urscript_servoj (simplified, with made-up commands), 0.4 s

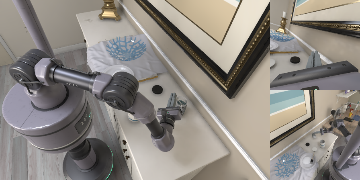R joints 5 83 70 -57 -107 29, 570 218 1058, 9 100 -3, 85 -6 53, 2. Torso joints 327. Camera 496 -361 1764, -14 62 -77, 97 23 0
servoj([0.0814, 1.4487, 1.2296, -0.9874, -1.8642, 0.4985])
rq_move(251)
set_torso([0.327])

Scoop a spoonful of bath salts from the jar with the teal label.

servoj([0.0798, 1.4095, 1.3406, -0.9845, -1.8549, 0.1954])
rq_move(255)
